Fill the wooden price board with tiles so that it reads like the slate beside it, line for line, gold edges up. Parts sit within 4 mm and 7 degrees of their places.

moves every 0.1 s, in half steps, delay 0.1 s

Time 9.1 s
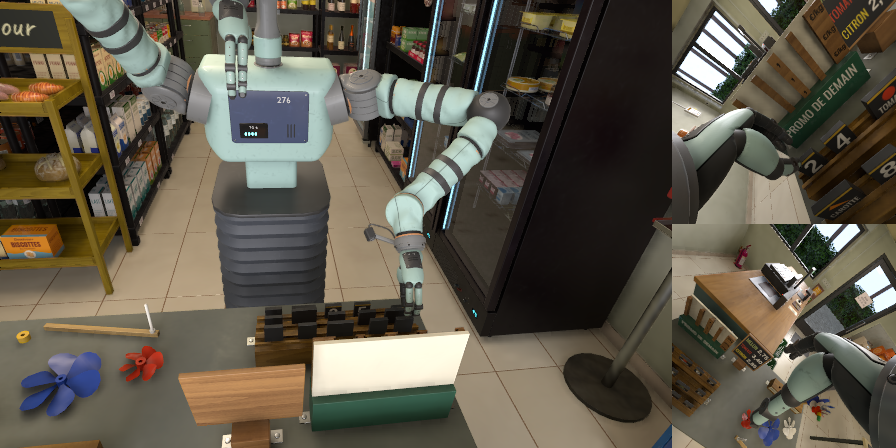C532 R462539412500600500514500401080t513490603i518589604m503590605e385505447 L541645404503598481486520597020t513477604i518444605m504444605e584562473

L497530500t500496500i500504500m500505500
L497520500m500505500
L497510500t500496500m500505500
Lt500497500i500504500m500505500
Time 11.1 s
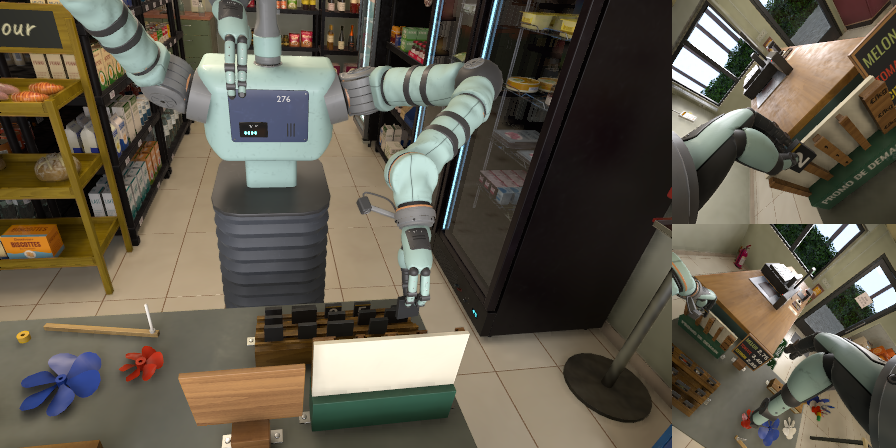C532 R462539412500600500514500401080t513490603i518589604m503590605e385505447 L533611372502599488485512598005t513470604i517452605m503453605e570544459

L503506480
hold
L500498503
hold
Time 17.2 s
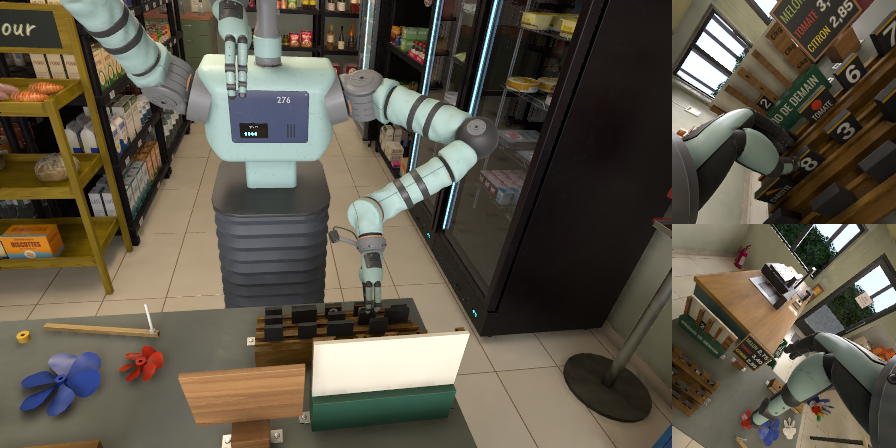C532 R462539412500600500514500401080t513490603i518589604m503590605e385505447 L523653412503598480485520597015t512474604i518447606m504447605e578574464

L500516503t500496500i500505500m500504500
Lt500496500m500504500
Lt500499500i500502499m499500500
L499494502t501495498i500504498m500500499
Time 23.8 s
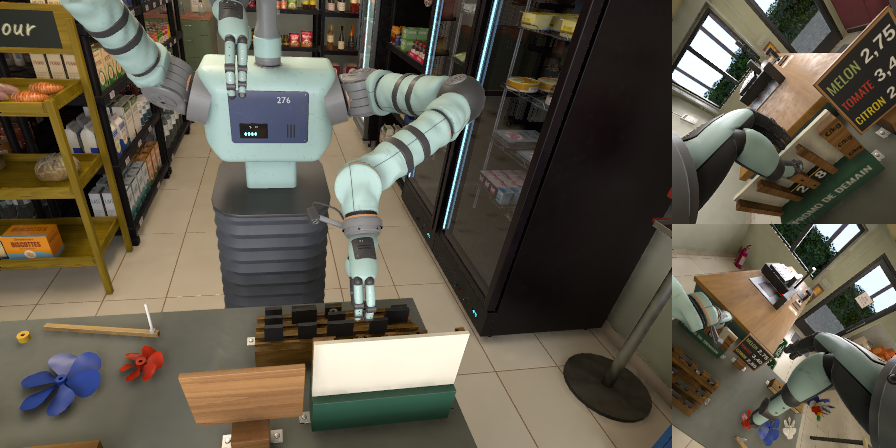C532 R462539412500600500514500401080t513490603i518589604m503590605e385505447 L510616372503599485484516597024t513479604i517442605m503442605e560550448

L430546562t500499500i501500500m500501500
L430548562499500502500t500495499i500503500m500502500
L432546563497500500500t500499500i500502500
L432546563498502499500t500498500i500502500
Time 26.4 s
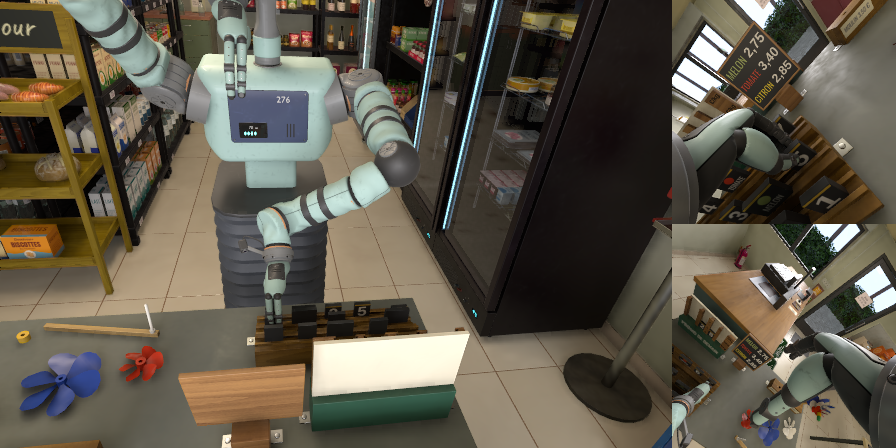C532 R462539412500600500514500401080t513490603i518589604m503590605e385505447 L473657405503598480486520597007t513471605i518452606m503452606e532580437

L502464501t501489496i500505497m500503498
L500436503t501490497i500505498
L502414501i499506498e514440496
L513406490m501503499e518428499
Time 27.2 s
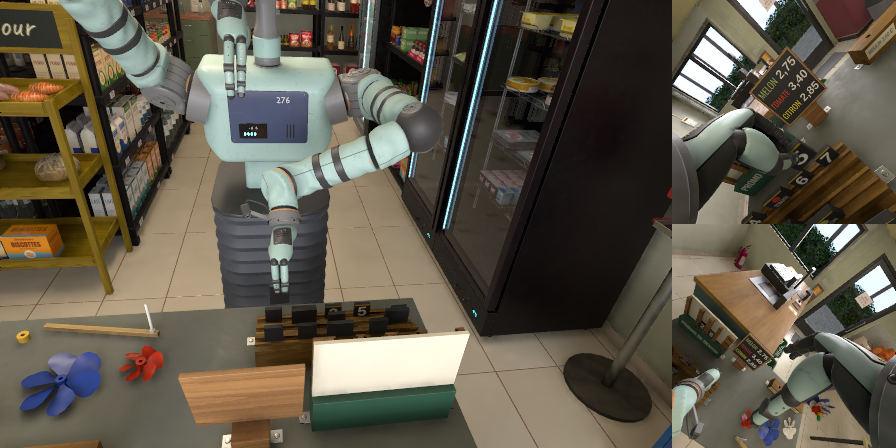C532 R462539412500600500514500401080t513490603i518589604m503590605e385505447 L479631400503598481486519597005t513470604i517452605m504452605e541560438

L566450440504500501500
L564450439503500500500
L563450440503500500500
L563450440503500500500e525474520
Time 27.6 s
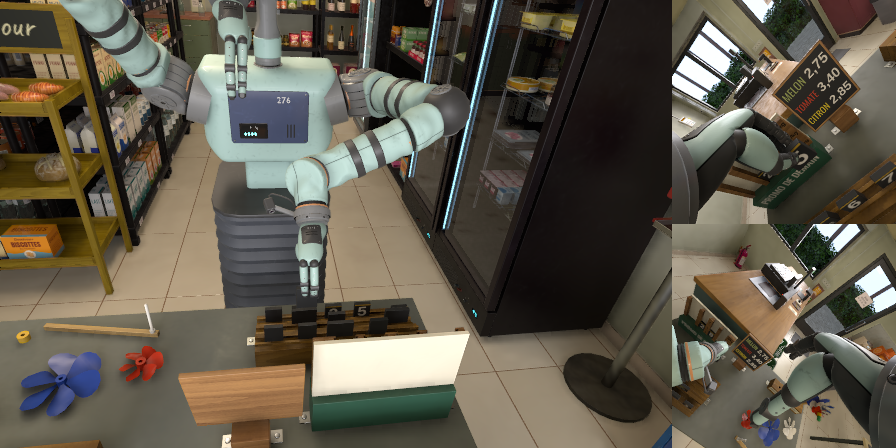C532 R462539412500600500514500401080t513490603i518589604m503590605e385505447 L493620386502599484486516598005t513470604i518452605m504452605e553553443

L562454439503500500500
L549470439
L535490441500500500500
L519502451
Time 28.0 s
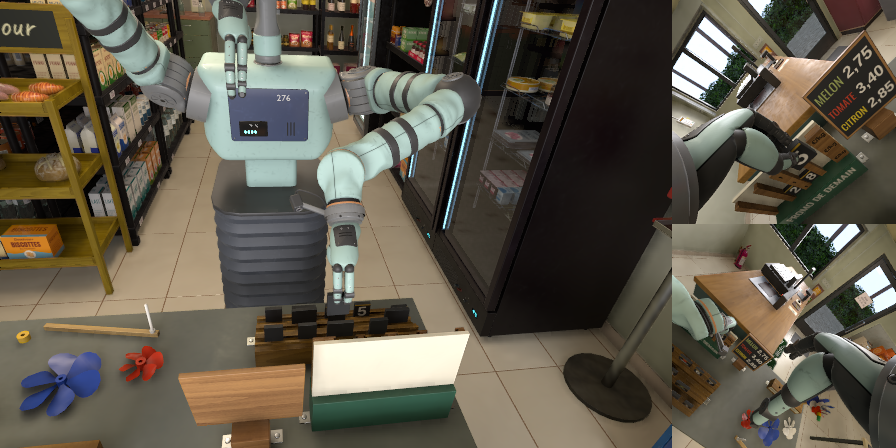C532 R462539413500600500514500401080t513490603i518589604m503590605e385505447 L506611372502599487486513598005t513470604i518452605m504452605e557549447

L506508467500500500500
L500504484
hold
hold
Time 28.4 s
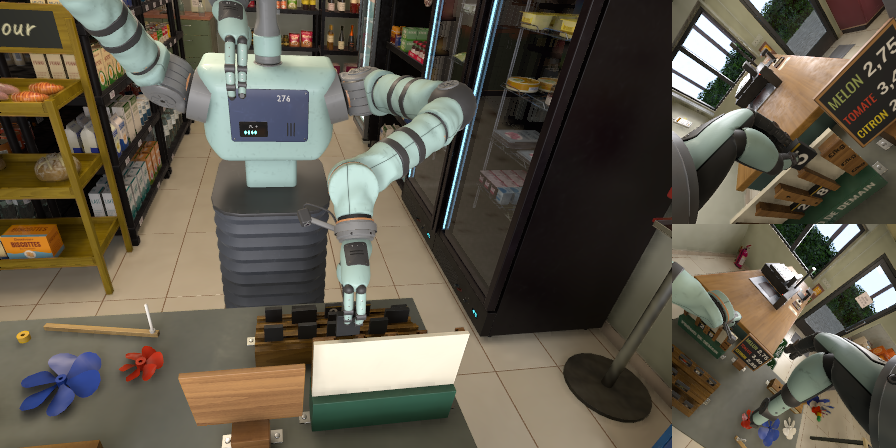C532 R462539412500600500514500401080t513490603i518589604m503590605e385505447 L509612363502599488486512598005t513470604i518452605m504452605e555552445

hold
L499498502
hold
hold
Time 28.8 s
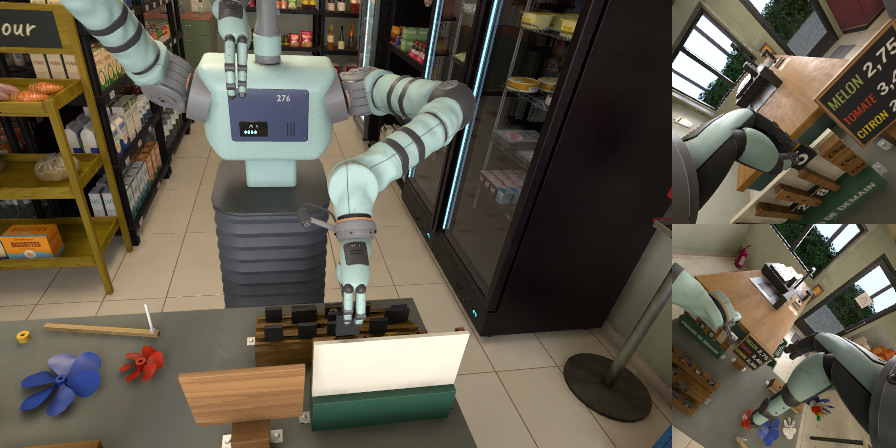C532 R462539413500600500514500401080t513490603i518589604m503590605e385505447 L509612364502599487486513598005t513470604i518452605m504452605e555552445

L500500497502502501500
L501504493
L501512496502502501500
L500518500t501493498i500504499m500502499
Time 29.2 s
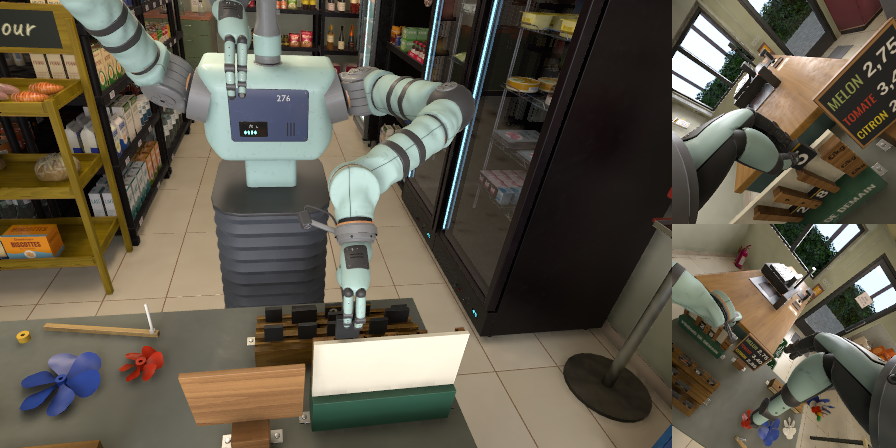C532 R462539412500600500514500401080t513490603i518589604m503590605e385505447 L509613362501599488487512598005t513470604i518452605m504452605e554553444

L499520504t500498500i500501500m500501500
L500518503t500501500i500499500m500499500
L501510493t500501500i500499500
L500500487t500502500i500498500m500498500
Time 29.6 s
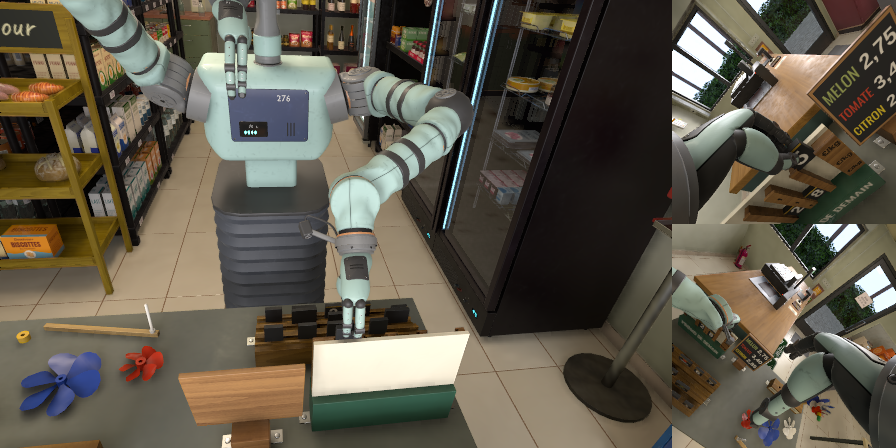C532 R462539412500600500514500401080t513490603i518589604m503590605e385505447 L509618362501599489487511599007t513471604i518451605m504451605e554556444

L502496491t500501500i500497500m500497500
L501498496t500501499i500495500m500495500
Lt500500499
L501502498t500499498
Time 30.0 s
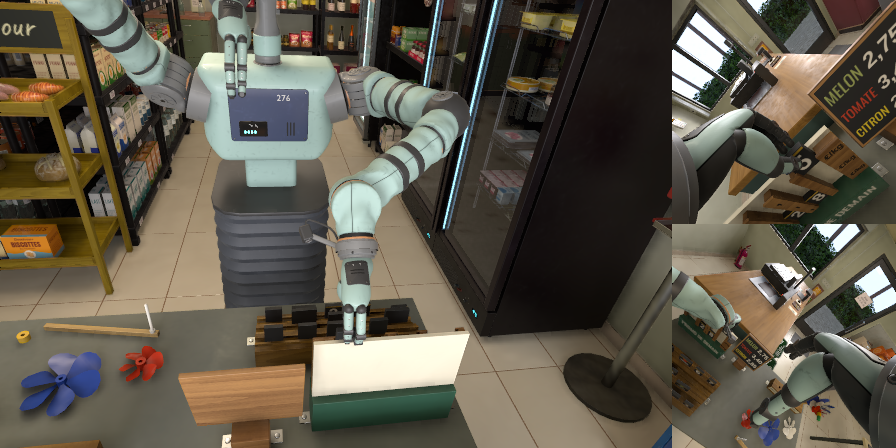C532 R462539413500600500514500401080t513490603i518589604m503590605e385505447 L509618360501599489487511599016t513477605i518449605m504449605e553557443

L500508500i500499500
L499518502t501497499
L500532503t501496499
L502544501t501495499
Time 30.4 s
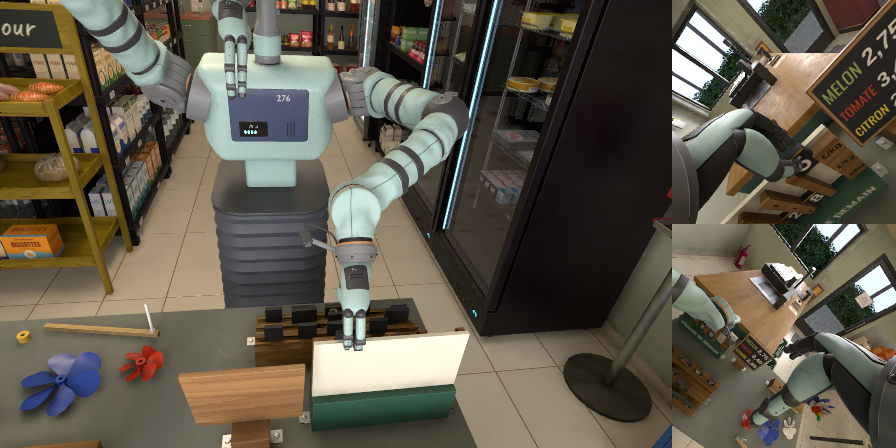C532 R462539412500600500514500401080t513490603i518589604m503590605e385505447 L509621360501599489487511599020t513479604i518446605m504446605e552558443

L500548500t501495499
L500546500t500499500i500496500m500495500e491526492
L500536500t500502500i500493500m500493500e491520492
L500524500t500503500i500493500e494518495
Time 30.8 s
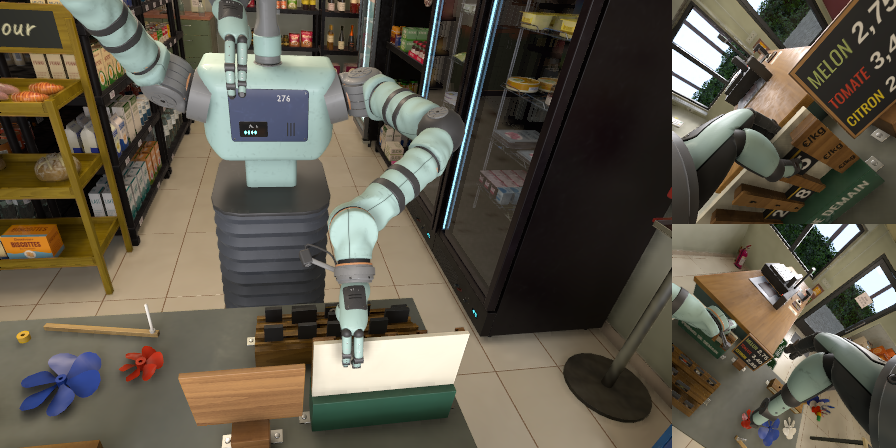C532 R462539413500600500514500401080t513490603i518589604m503590605e385505447 L509632360501599489487511599021t513479604i518446605m504445605e551564442

L499510502t500503500e494508498
Lt500502500m500498500
Lt499502500
hold
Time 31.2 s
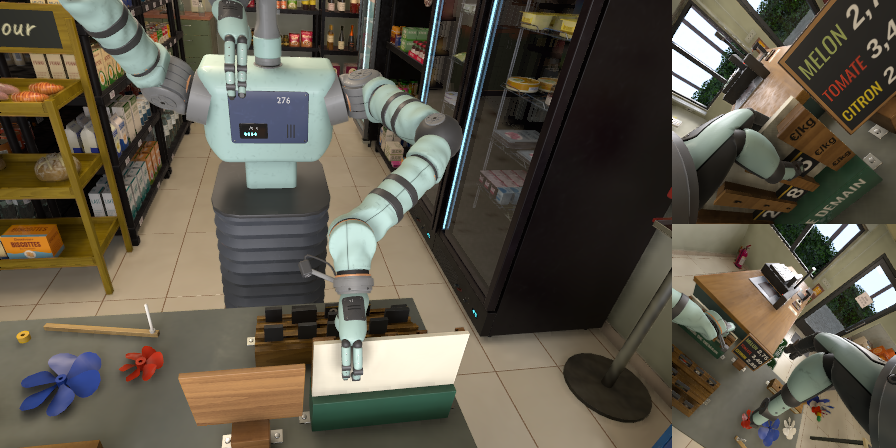C532 R462539412500600500514500401080t513490603i518589604m503590605e385505447 L509635360501599489487511599031t513482604i518439605m504439605e550566441

Lt500500501
hold
L499488504
L498474509
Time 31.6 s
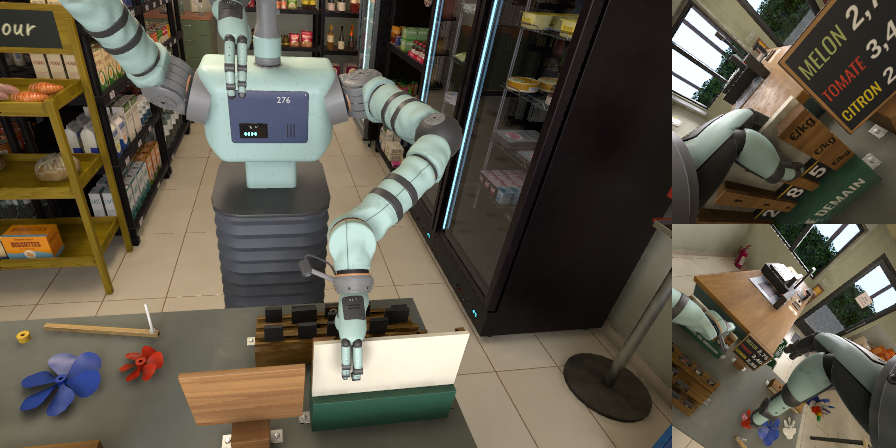C532 R462539412500600500514500401080t513490603i518589604m503590605e385505447 L509635360501599489487511599032t513483605i518439605m504438605e550566441

L500448510
L499418507
L496408515500510500500t500496499i500504500m500504500
L488420531503526500500t500495499i500502500m500501500
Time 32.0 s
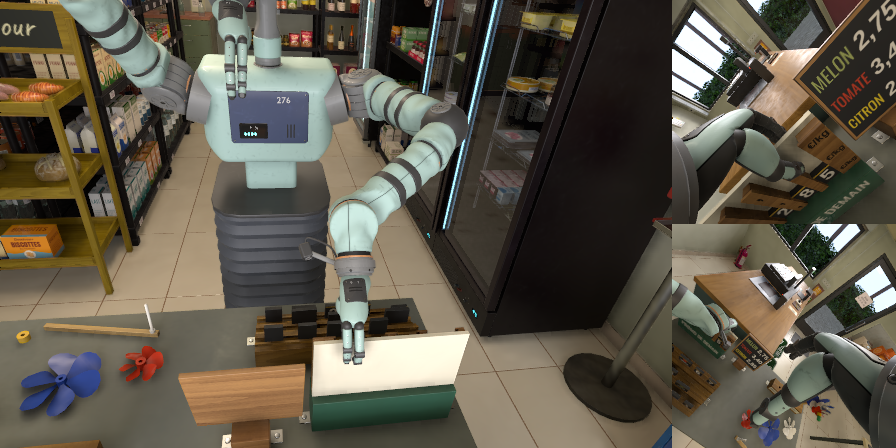C532 R462539412500600500514500401080t513490603i518589604m503590605e385505447 L509624361501599488487512598032t513483605i518439605m504438605e553560443

L484450546506546499500t500497500m500501500
L479486558506564499500t500496500i500504500m500504500e545486533
L480510561506574499500
L481522556506578499500t500496500i500504500
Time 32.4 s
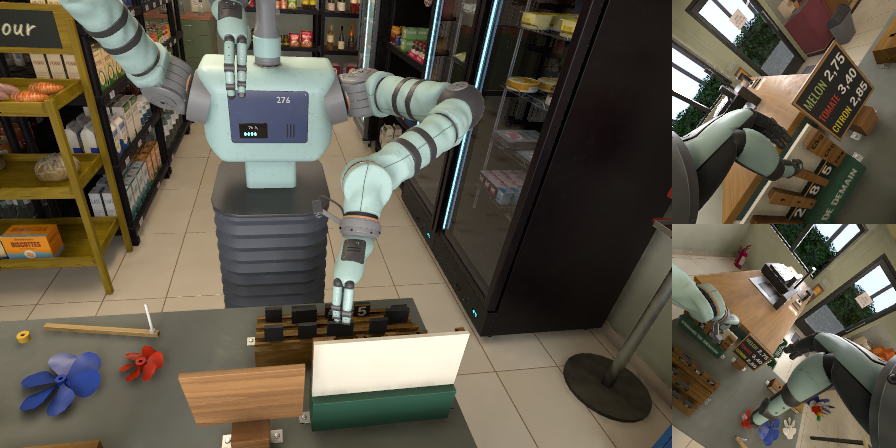C532 R462539412500600500514500401080t513490603i518589604m503590605e385505447 L505614370498600491520509598025t513479604i518441605m504440605e561553449

L480528553504578498500t499500500i499500500m500499500
L482528552504576498500t500496499i500503499m500501500
L480530551504578498500t500499500i500502500m500502500
L479530552504578498500t500498500i500501500m500501500
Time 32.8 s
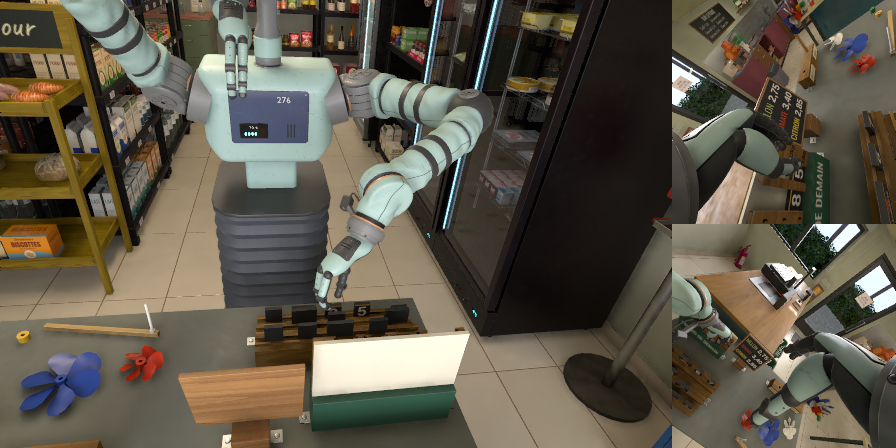C532 R462539412500600500514500401080t513490603i518589604m503590605e385505447 L502619382497600496571505571020t513476604i517445605m504443605e567559452

L479530552503578497500t500495499i500503500m500501500
L480528553501578496500t500500501i500500501m500501500
L479528552501576496500t500498500i500501500
L479528552502576494500t500503500i500499500
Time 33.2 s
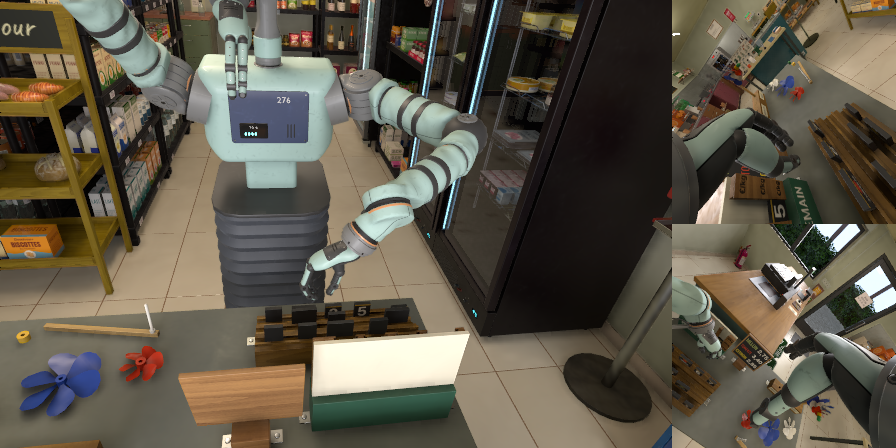C532 R462539412500600500514500401080t513490603i518589604m503590605e385505447 L498626393498600499598502519014t513472604i518447605m504445605e566570451

L479528552502576494500t500502500
L479528552501576496500e462518477
L480528553498576496500
L480528553497576495500
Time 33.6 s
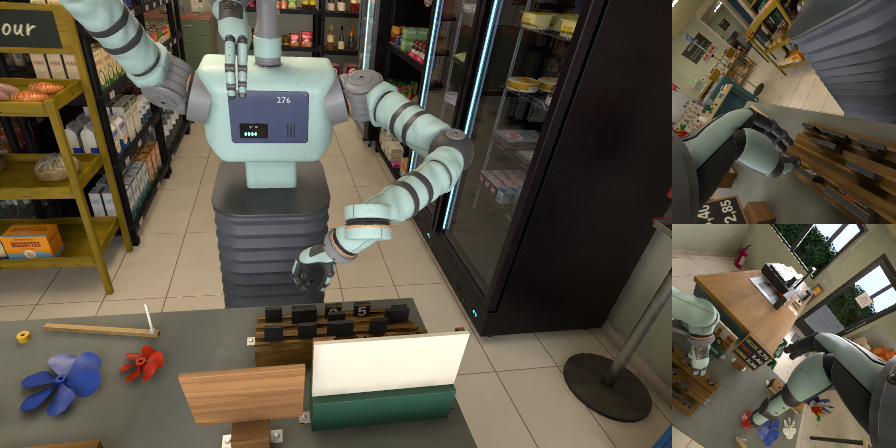C532 R462539412500600500514500401080t513490603i518589604m503590605e385505447 L493633404501600499592498461016t513475604i518447605m504446605e559576447

L480528553497576495500
L482526552498576496500
L486534543498570496500
L490548528497560497500
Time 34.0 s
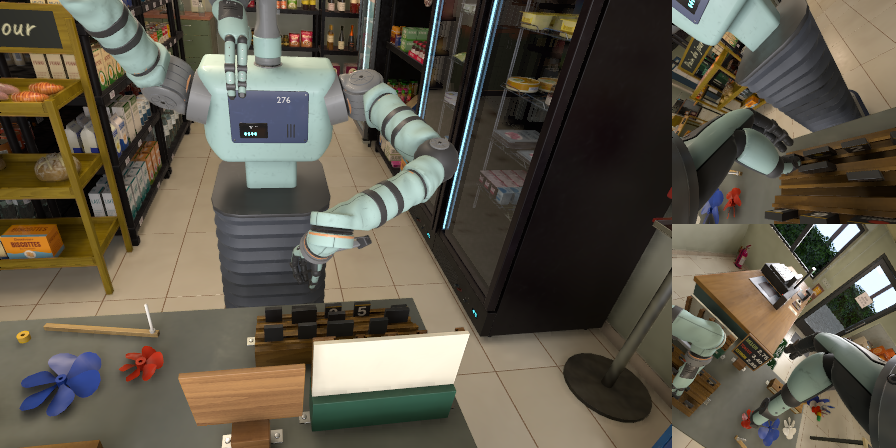C532 R462539412500600500514500401080t513490603i518589604m503590605e385505447 L489640416503600495554495416016t513475604i518446605m504446605e551580443

L495552516498546499500
L497542507498532499500
L499528504497520500500
L500512503
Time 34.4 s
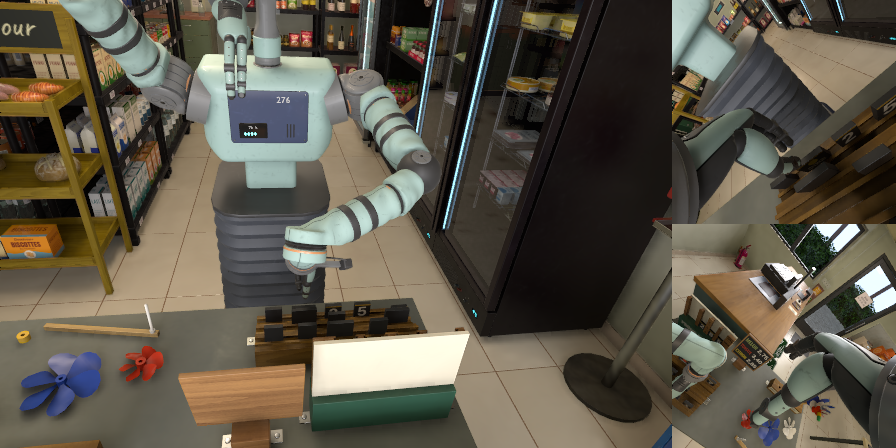C532 R462539412500600500514500401080t513490603i518589604m503590605e385505447 L488651419502600493520493402016t513475604i518446605m504446605e544587442

L502502501498502499500
hold
hold
hold
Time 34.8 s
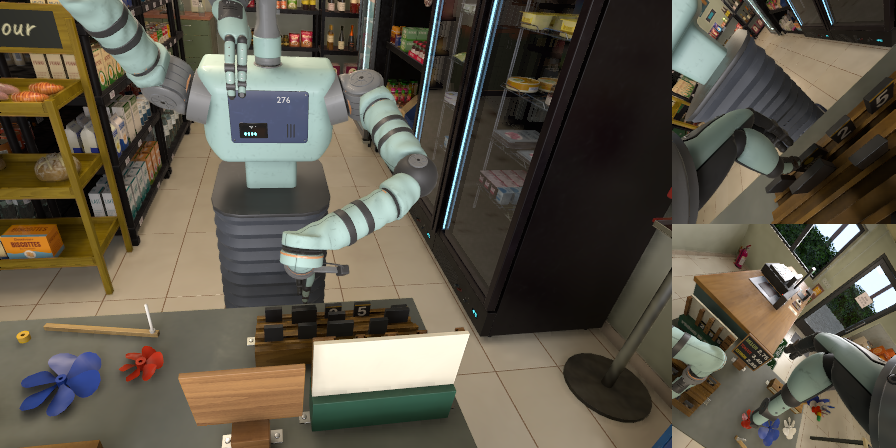C532 R462539412500600500514500401080t513490603i518589604m503590605e385505447 L488653419501600492516492402016t513475604i518446605m504446605e543588442

L499498502494500501500
L499500504488500498500
L501502506483500496500e512494502
L501504506480502497500
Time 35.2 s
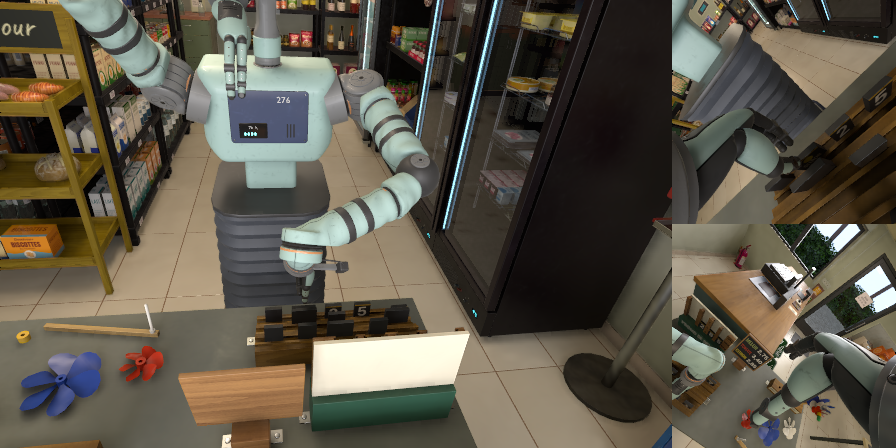C532 R462539412500600500514500401080t513490603i518589604m503590605e385505447 L488653419502599486516486402016t513475604i518446605m504446605e544588442

L498502506478502498500
L499502504477500497500
L499504504477500497500
L501506506480502497500
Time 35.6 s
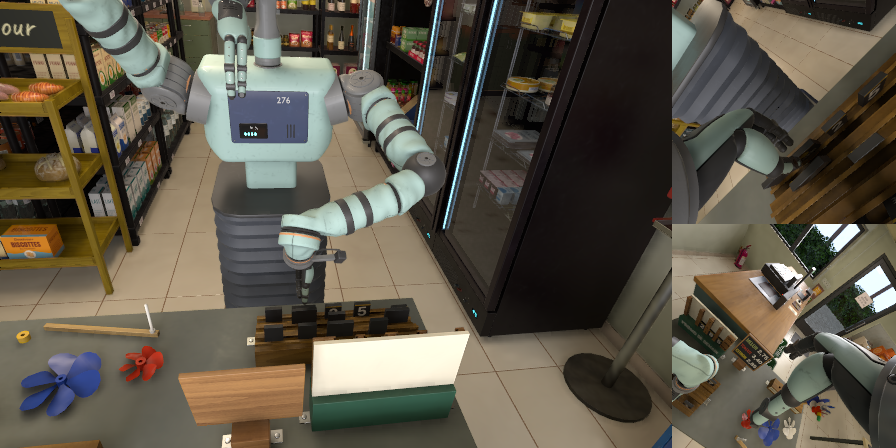C532 R462539412500600500514500401080t513490603i518589604m503590605e385505447 L488654419505595469514469406016t513475604i518446605m504446605e547587443

L501516506484502497500
L499524504491500498500
L499526502496500499500
L500524503t500497500i500502500m500502500
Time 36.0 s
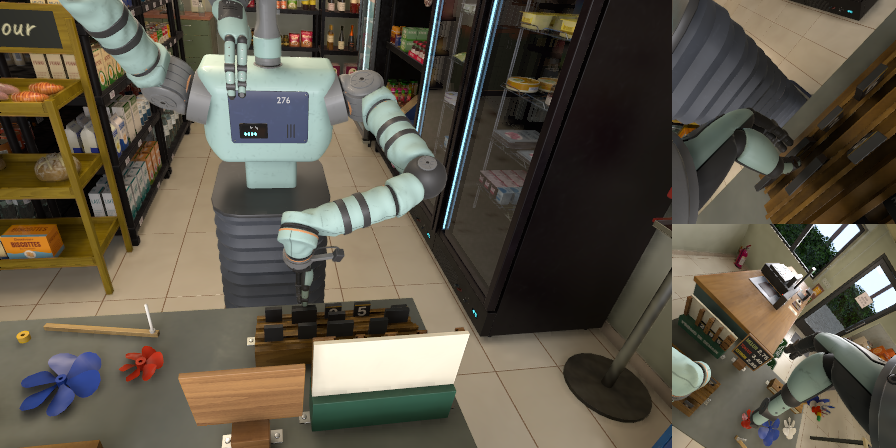C532 R462539412500600500514500401080t513490603i518589604m503590605e385505447 L488659420506591460513460409016t513475604i518446605m504446605e548590445

L500514503t500495500i500504500m500504500
L499504502i500504500m500504500
L499500502t500496500i500504500m500504500
Lt500501500i500501500m500505500
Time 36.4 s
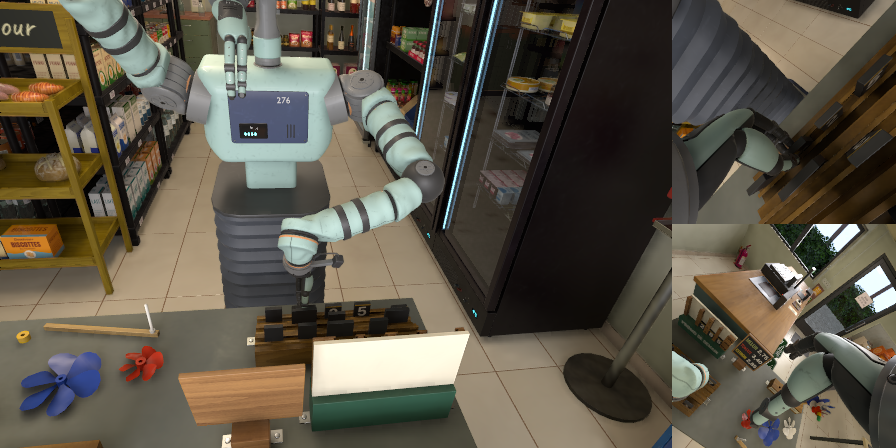C532 R462539412500600500514500401080t513490603i518589604m503590605e385505447 L488662420506591460513459410010t513472605i518449605m504449605e548592445

Lt500496499i500502500m499500500
L500494503t501491497i500504498m500500499
L499480504t501487496i500506498m500500499
L499462507t501490497m500502499
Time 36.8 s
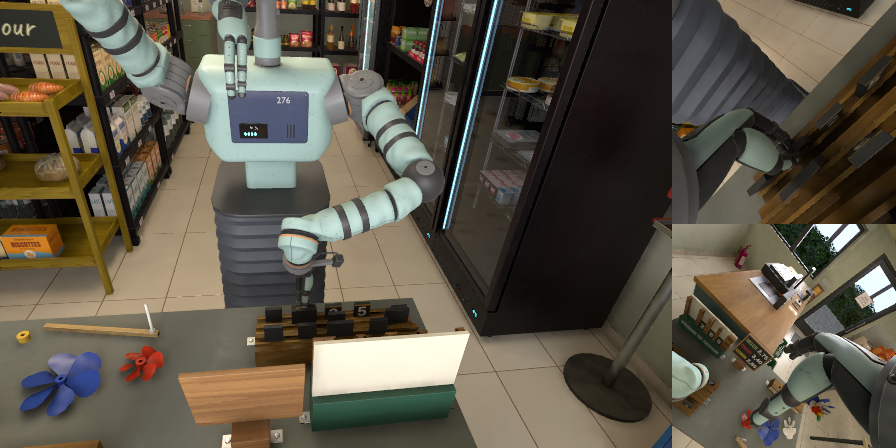C532 R462539412500600500514500401080t513490603i518589604m503590605e385505447 L488661420506591460513459410008t513470604i518450605m503450605e548592445

L498434512500494500500i499507497m500504498
L497410516502486501500m500505498
L504400511503472500500
L514402498504458501500i500507498
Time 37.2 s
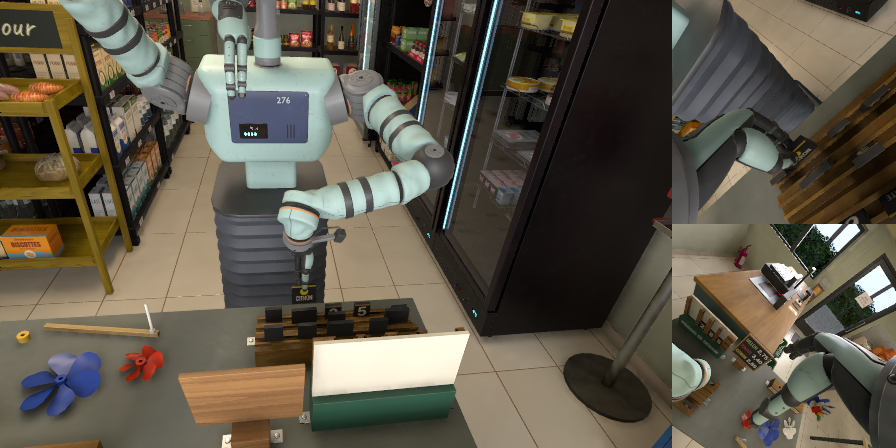C532 R462539412500600500514500401080t513490603i518589604m503590605e385505447 L488646422508591460520460411005t513469604i517451605m503450605e551583444

L531428481506442502500
L546456465506430502500
L552468457505424504500
L553472456505424504500
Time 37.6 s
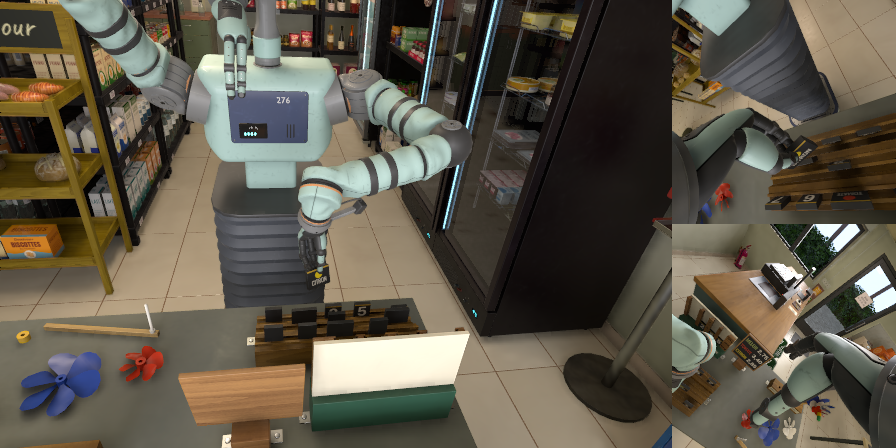C532 R462539412500600500514500401080t513490603i518589604m503590605e385505447 L496632417523593472559463428005t513469604i518451605m503450605e558571446

L552472457502424504500
L552472457502424504500
L552472457502424504500
L554472459501424506500
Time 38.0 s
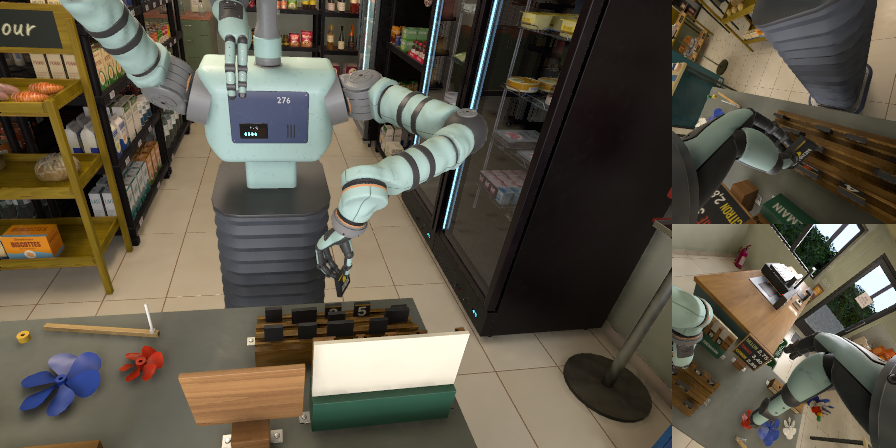C532 R462539412500600500514500401080t513490603i518589604m503590605e385505447 L508627407531595491591467473005t513469604i518451605m503450605e566567451

L554472459499426504500
L555472457499426504500
L554472459498424506500
L554472459496424505500
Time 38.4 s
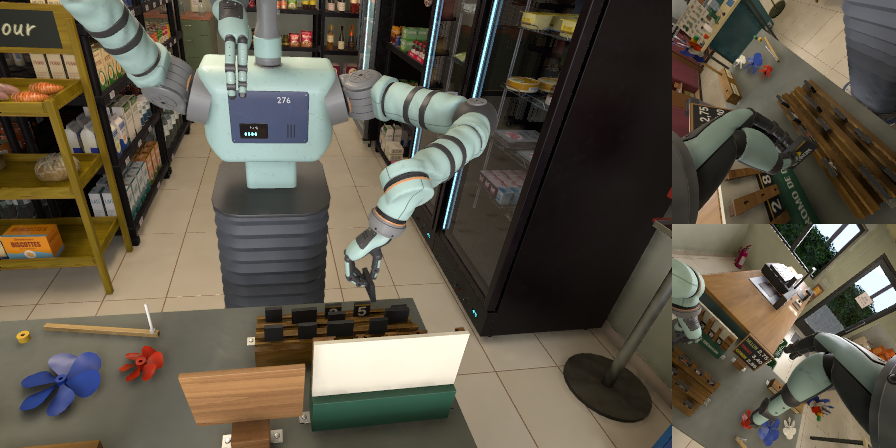C532 R462539412500600500514500401080t513490603i518589604m503590605e385505447 L521621398527596509591471528005t513469604i518451605m503450605e572562456

L555472460496426505500
L555472460495426503500
L554472461495424503500e504472508
L554472461495424503500
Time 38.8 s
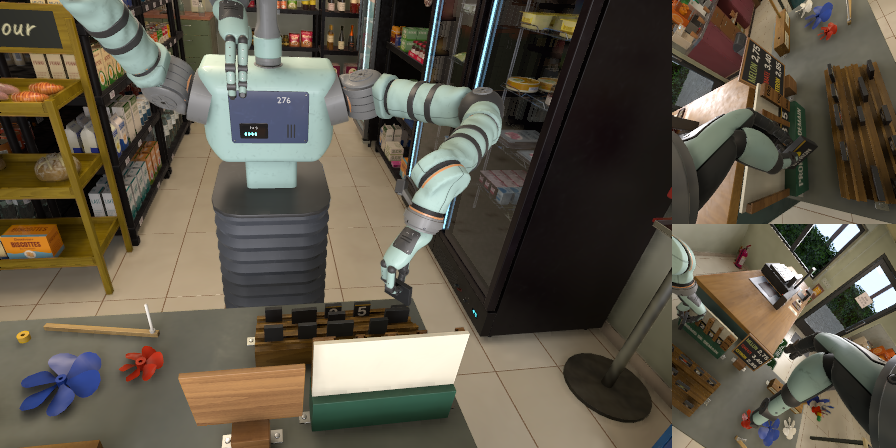C532 R462539412500600500514500401080t513490603i518589604m503590605e385505447 L533616389515597519561476575005t513469604i518451605m503450605e575558461

L554470461494424501500
L553474460494426501500
L543484453493434499500
L533496447494446498500
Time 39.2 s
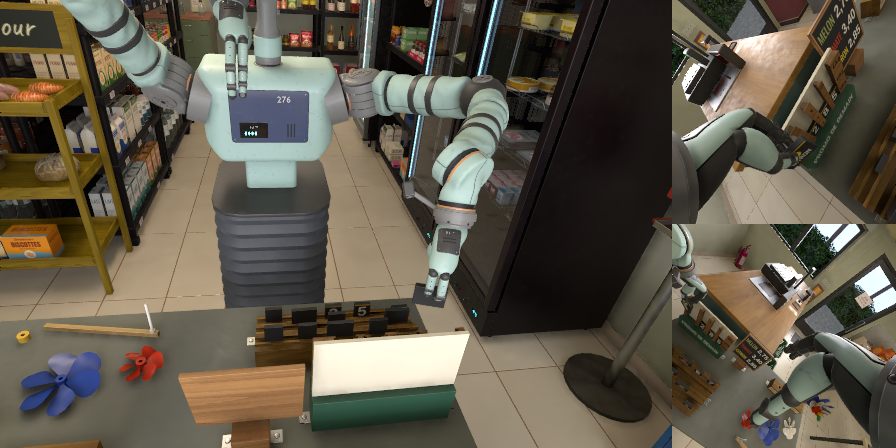C532 R462539412500600500514500401080t513490603i518589604m503590605e385505447 L545610379501598520511480597005t513469604i518451605m503450605e575552461

L519506454497464497500
L506510467498480499500
L498506483498490499500
L498500496
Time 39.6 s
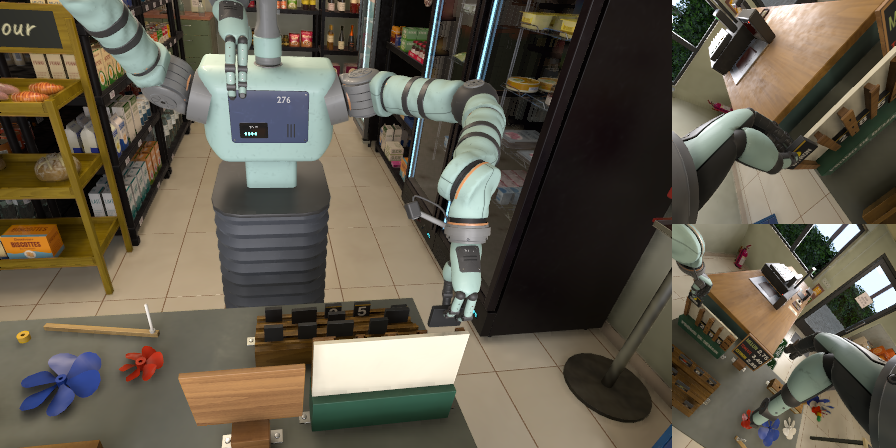C532 R462539412500600500514500401080t513490603i518589604m503590605e385505447 L549612370497598519486481597005t513469604i518451605m503450605e569553455

hold
hold
hold
hold
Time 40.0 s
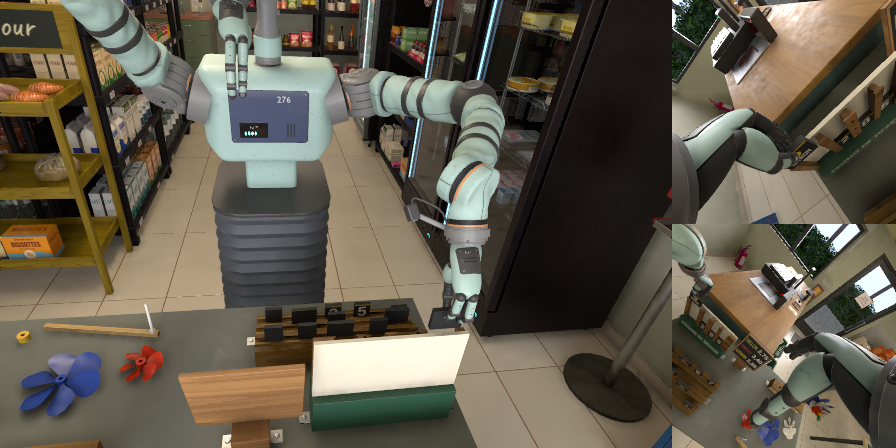C532 R462539413500600500514500401080t513490603i518589604m503590605e385505447 L549612369497598518486482597005t513469604i518451605m503450605e569553455

hold
hold
hold
L497494503
hold
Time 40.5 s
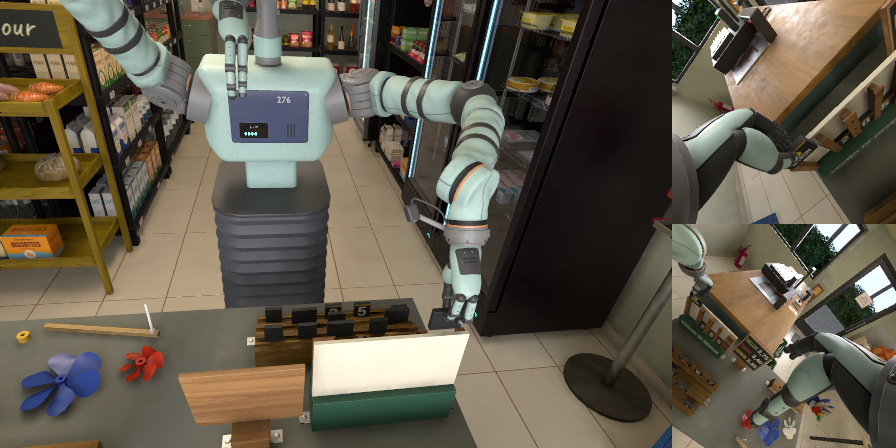C532 R462539412500600500514500401080t513490603i518589604m503590605e385505447 L549613369497598518486482597005t513469604i518451605m503450605e569553455

L496496502
Lt499492498
hold
L498498499497500500500
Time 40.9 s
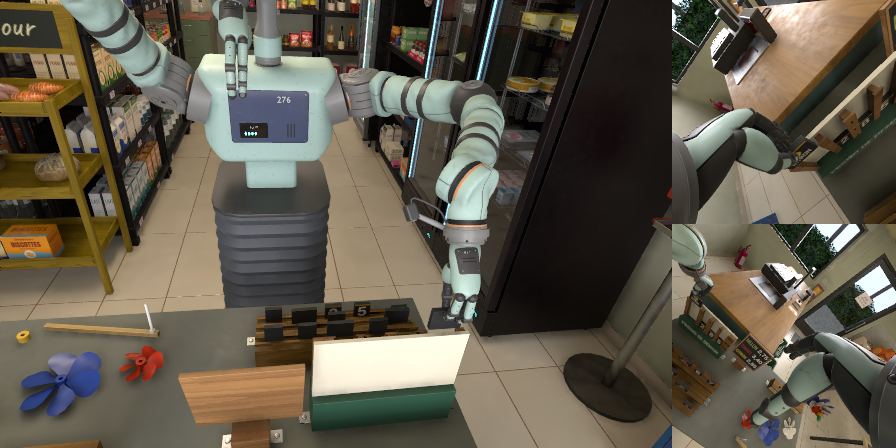C532 R462539412500600500514500401080t513490603i518589604m503590605e385505447 L548612369497598518486482597006t513469604i518451605m503451605e568553454

L498502493492500501500
L497506495492500501500
L498514499494500501500
L499520502t500496499i499503499m500502500
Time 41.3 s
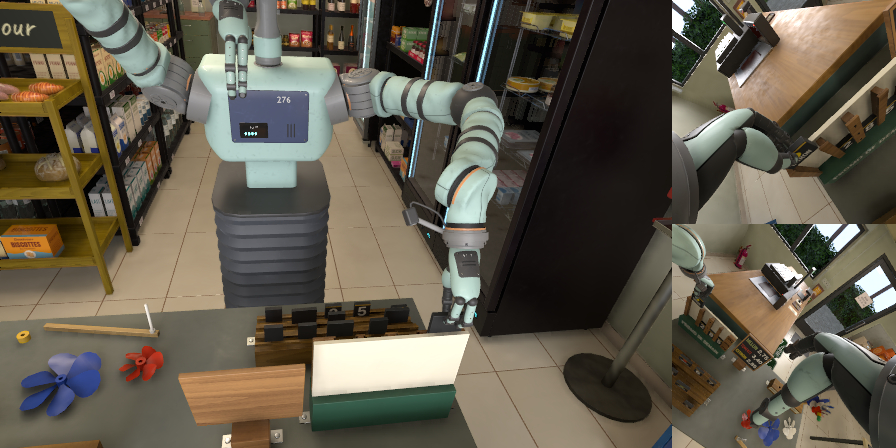C532 R462539412500600500514500401080t513490603i518589604m503590605e385505447 L548614368496599514486486598005t512469604i518452605m503451605e569554455

L497520503t500501500i500501500m500499500
L498514499i500499500
L500506490496500499500t500502500i500498500m500498500
L500498490493500499500t500502500i500497500m500497500
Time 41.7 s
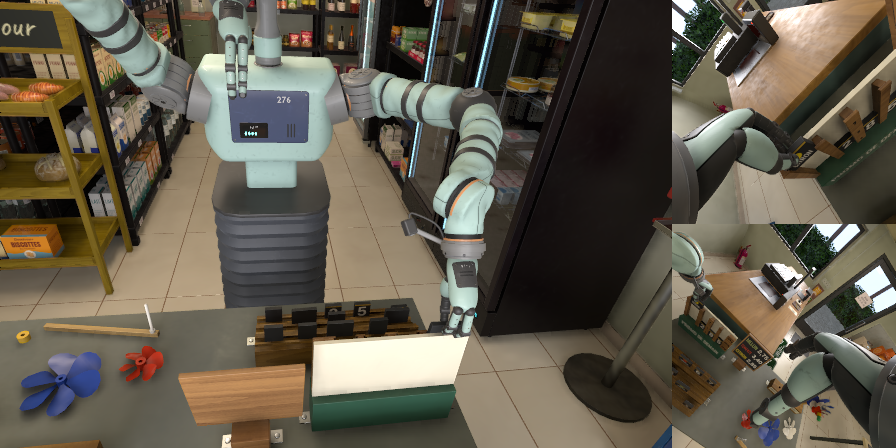C532 R462539412500600500514500401080t513490603i518589604m503590605e385505447 L548619367496599513486487598009t512472605i518451605m503450605e569557454

L499496494491500498500t500500499i500496500m500496500
L498498499487500497500t501502499i500496500m500496500
L499500502487500497500i500496500e508492509
L500504503490500500500t501500499
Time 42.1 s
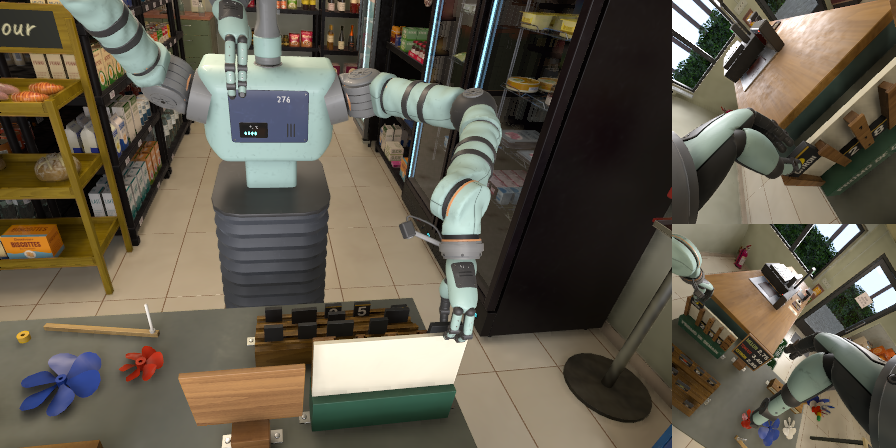C532 R462539412500600500514500401080t513490603i518589604m503590605e385505447 L549619366498600505486495599019t512478605i518447605m503446605e570557455

L499512502
L499524502t501498499
L499538502t501497499
L499546502t501496499
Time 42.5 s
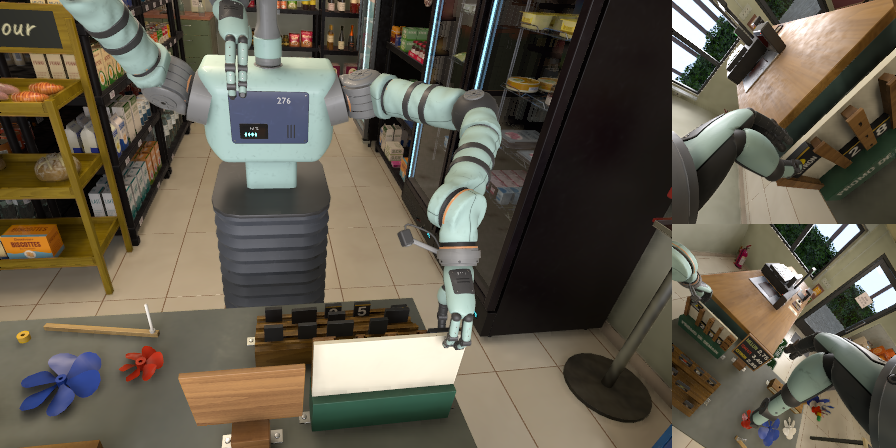C532 R462539412500600500514500401080t513490603i518589604m503590605e385505447 L549624365498600502486498599022t513480604i518445605m503445605e570558456

L497548500
L499542502t500502500i500494500m500494500
L499532502t500503500
L497518500t500504500
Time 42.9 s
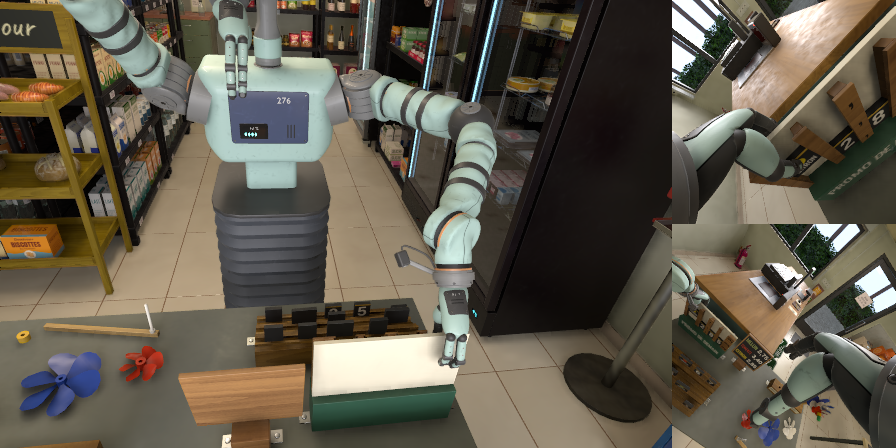C532 R462539412500600500514500401080t513490603i518589604m503590605e385505447 L549634365498600502486498599025t513480604i518442605m503442605e570564454

hold
Lm500499500
L499496504
hold
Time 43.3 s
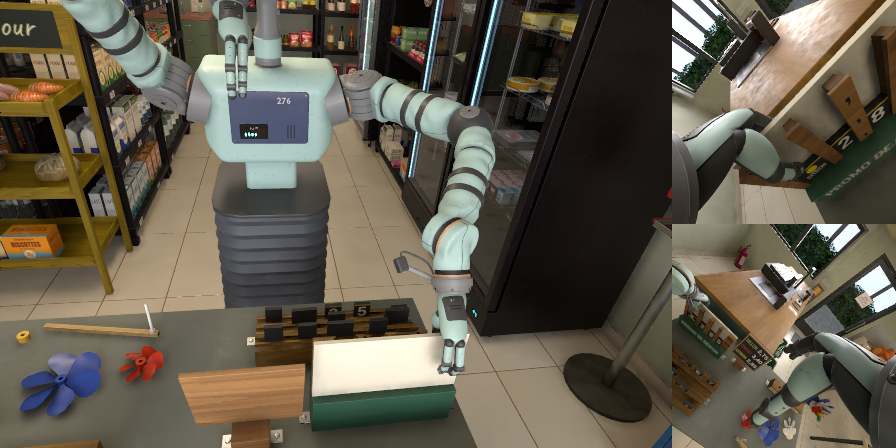C532 R462539412500600500514500401080t513490603i518589604m503590605e385505447 L549636365498600502486498599032t513483604i518439605m503439605e569565454

L498488506
L497476510
L495452509
L496424505
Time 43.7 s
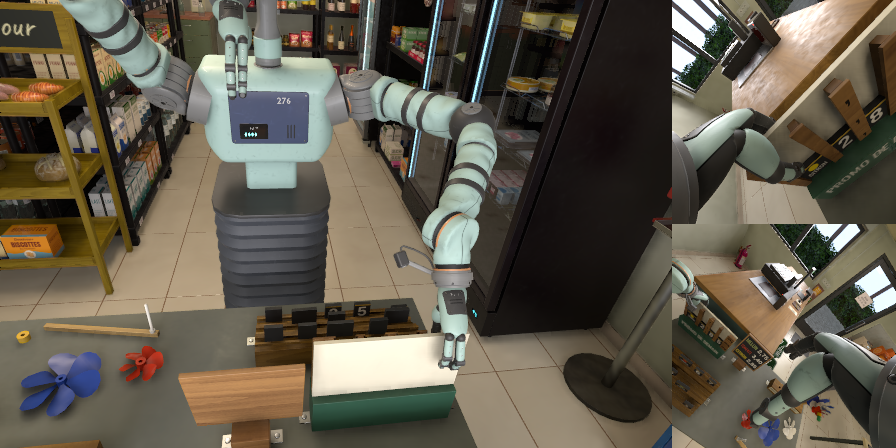C532 R462539412500600500514500401080t513490603i518589604m503590605e385505447 L549633366498600502486498599032t513483604i518439605m503439605e570564455

L491410508t500499500
L478412518498500499500t500495500i500503500m500502500e506450515
L458442533497500497500t500498500i500502500
L439486551494500498500t500496500i500505500m500505500
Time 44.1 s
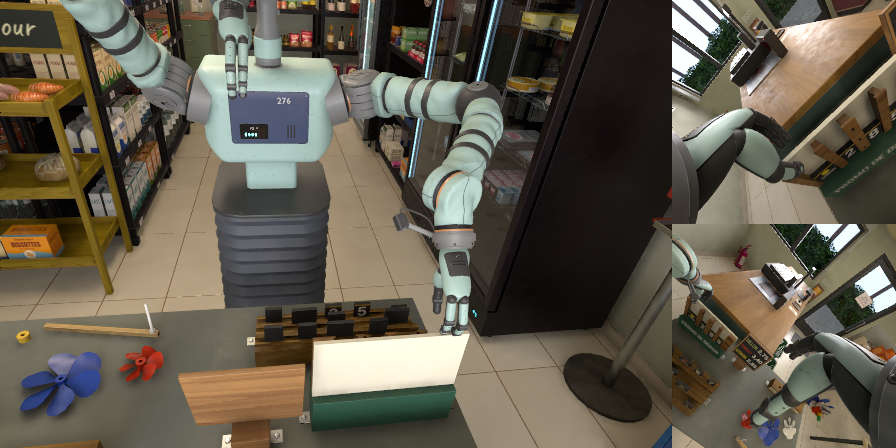C532 R462539412500600500514500401080t513490603i518589604m503590605e385505447 L545615369498600500486500599029t513481604i518440605m503439605e572554458

L427520559493500499500t500497500i500504500m500505500
L426540561491500498500t500498500i500501500m500501500
L428548558490500497500t500494499i500504499m500501499
L428548558488500498500t500501500i499500500m501500500
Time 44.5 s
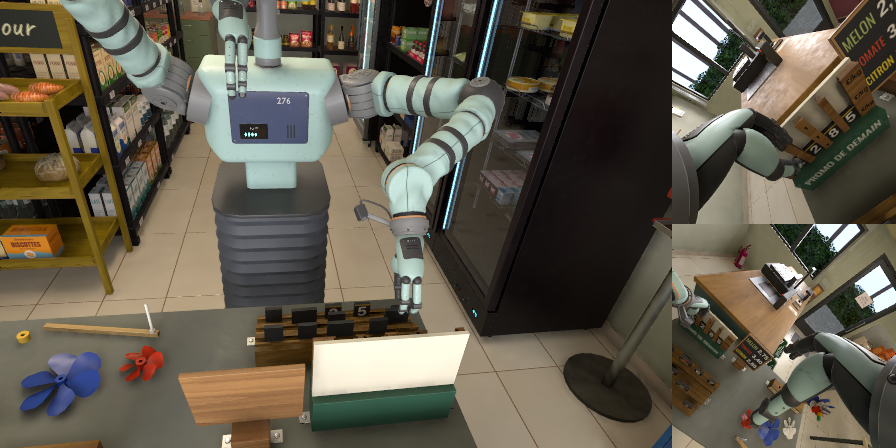C532 R462539412500600500514500401080t513490603i518589604m503590605e385505447 L530621381501600493486507599022t513478604i518443605m503443605e574553460

L428548558490500500500t500498500i500503500m500502500
L428548558491500498500t500501501i500500501m500501501
L433552554491500498500t500498500i500501500m499500500
L444558545491498498500t500494499i500504499m500502500
